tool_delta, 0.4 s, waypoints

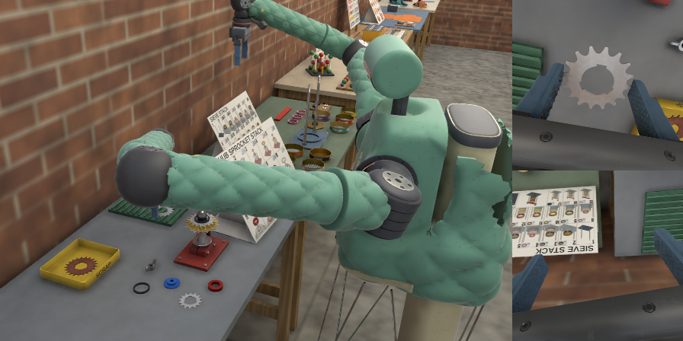R -38 477 1935, 0 100 0, -20 0 -98, 110. L -252 791 1342, -1 100 0, -36 0 -93, 68. Base. Camera 1738, 2 44 90, 100 -4 0

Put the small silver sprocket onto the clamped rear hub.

R500500500500500500500 L619501420500501500491 B500500500
